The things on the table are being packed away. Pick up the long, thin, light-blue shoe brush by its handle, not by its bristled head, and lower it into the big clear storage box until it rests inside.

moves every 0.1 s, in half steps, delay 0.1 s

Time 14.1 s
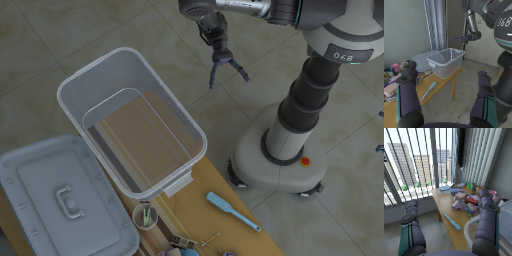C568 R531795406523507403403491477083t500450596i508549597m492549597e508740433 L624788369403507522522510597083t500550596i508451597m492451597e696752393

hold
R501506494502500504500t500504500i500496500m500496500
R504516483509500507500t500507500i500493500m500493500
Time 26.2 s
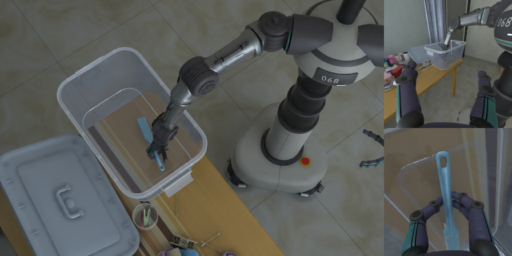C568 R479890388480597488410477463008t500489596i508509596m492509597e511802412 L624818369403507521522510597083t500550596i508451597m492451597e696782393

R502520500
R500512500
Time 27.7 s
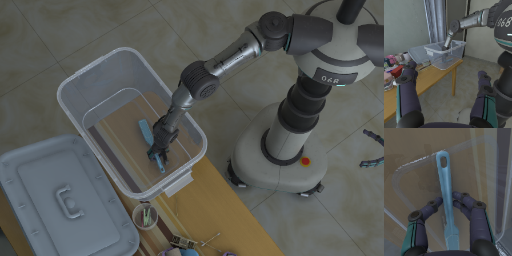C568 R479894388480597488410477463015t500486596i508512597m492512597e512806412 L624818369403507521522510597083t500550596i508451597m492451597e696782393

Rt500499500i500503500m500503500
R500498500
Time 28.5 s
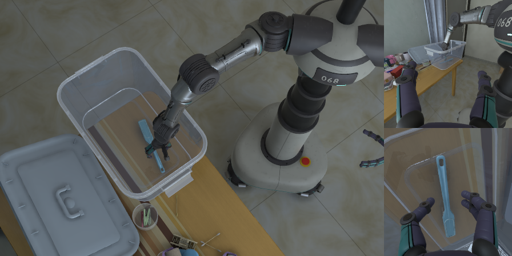C568 R480880388480597488410477463046t500471596i508528597m492528597e511791412 L624818369403507521522510597083t500550596i508451597m492451597e696782393

R502398504t500490500i500511500m500510500e505408522
R502398502i500507500m500507500
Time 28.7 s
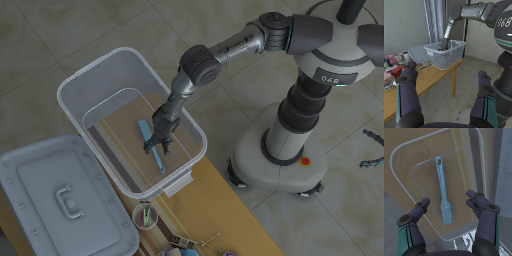C568 R480869389480597488410477463059t500464596i508535597m492535597e512781414 L624818369403507521522510597083t500550596i508451597m492451597e696782393

R500398500
R500398500
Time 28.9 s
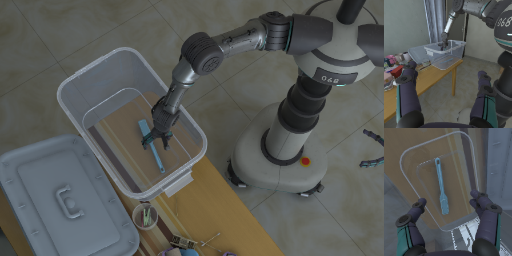C568 R481858389480597488410477463065t500462596i508538597m492538597e514772417 L624818369403507521522510597083t500550596i508451597m492451597e696782393

R500406500
R500416500
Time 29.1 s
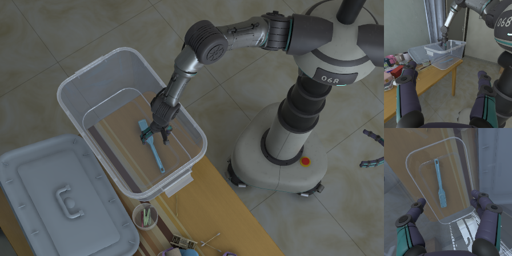C568 R481847389480597488410477463065t500461596i508538597m492538597e516765421 L624818369403507521522510597083t500550596i508451597m492451597e696782393

R500432498
R498450498
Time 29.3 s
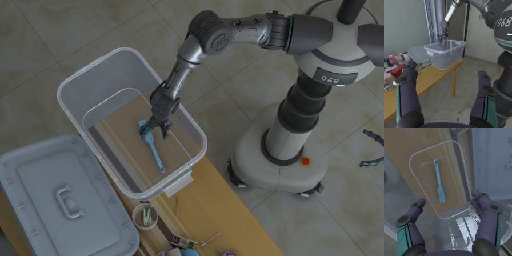C568 R481839389480597488410477463066t500461596i508538597m492538597e518760423 L624818369403507521522510597083t500550596i508451597m492451597e696782393

R498472500
hold
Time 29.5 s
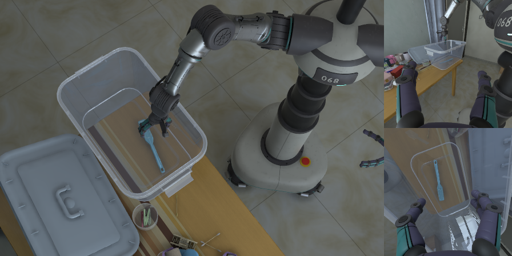C568 R480836389480597488410477463066t500461596i508538597m492538597e519758424 L624818369403507521522510597083t500550596i508451597m492451597e696782393

hold
hold
